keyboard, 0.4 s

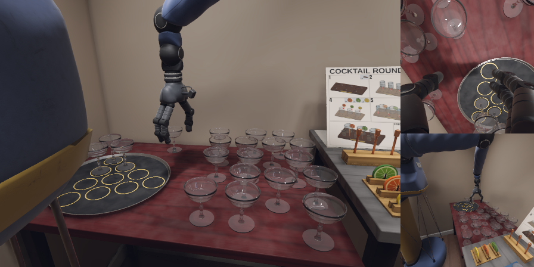R -92 274 794, 0 100 1, -61 0 -80, 104, tips 0 -64 177, 15 63 178, -15 62 178. Camera 446, -1 34 94, 100 3 0

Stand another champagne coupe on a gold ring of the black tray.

> d83 f10 s23 e12
